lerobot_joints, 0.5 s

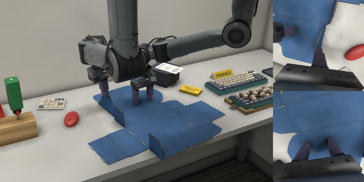R joints -2 3 -37 78 -5 -74 41, 318 -39 815, 0 0 -100, -2 100 0, 60. L joints -8 -2 -6 91 -38 -80 44, 358 118 877, 0 -15 -99, -2 99 -15, 0. Torso joints 650. Base. Camera -701 687 1518, 73 -50 -47, -56 -83 1
{"right_j1.pos": -2.2, "right_j2.pos": 3.3, "right_j3.pos": -37.1, "right_j4.pos": 77.8, "right_j5.pos": -5.4, "right_j6.pos": -74.2, "right_j7.pos": 41.2, "right_grip.pos": 64, "left_j1.pos": -7.7, "left_j2.pos": -1.6, "left_j3.pos": -6.1, "left_j4.pos": 90.8, "left_j5.pos": -37.7, "left_j6.pos": -80.3, "left_j7.pos": 44.3, "left_grip.pos": 0, "t1.pos": 650.1, "forward.pos": 0.0, "left.pos": 0.0, "turn_left.pos": 0.0}

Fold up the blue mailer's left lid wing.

{"right_j1.pos": 1.0, "right_j2.pos": 5.2, "right_j3.pos": -36.2, "right_j4.pos": 78.2, "right_j5.pos": -19.6, "right_j6.pos": -75.1, "right_j7.pos": 57.5, "right_grip.pos": 21, "left_j1.pos": -8.5, "left_j2.pos": 1.1, "left_j3.pos": -12.7, "left_j4.pos": 94.0, "left_j5.pos": -34.3, "left_j6.pos": -82.9, "left_j7.pos": 47.9, "left_grip.pos": 43, "t1.pos": 650.0, "forward.pos": -0.1, "left.pos": 0.0, "turn_left.pos": 0.0}
